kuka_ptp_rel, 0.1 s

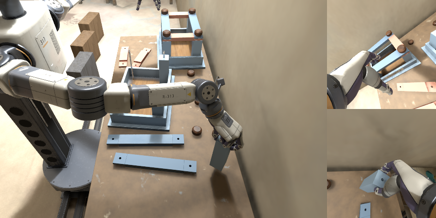R joints 96 30 -110 45 74 -60 60, 782 -370 191, 0 0 -100, 81 -58 0, 44, tips 15 16 125, 24 75 126, 6 75 126, -9 40 59, -21 40 53. L joints 52 82 -29 105 79 -79 19, 510 460 313, 0 0 -100, -100 0 0, 96, tips 15 12 123, 21 -106 124, 4 -106 125, -13 -107 122, -28 -104 102. Torso joints 617. Camera 560 -798 821, 2 68 -73, 100 -3 -1

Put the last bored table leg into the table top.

R: PTP_REL {A1 2.02, A2 2.18, A3 0.83, A4 5.25, A5 -0.30, A6 -0.50, A7 -1.20}
R: GRIP(29.6)
L: PTP_REL {A1 0.04, A2 -0.02, A3 0.01, A4 0.08, A5 -0.04, A6 -0.07, A7 0.07}
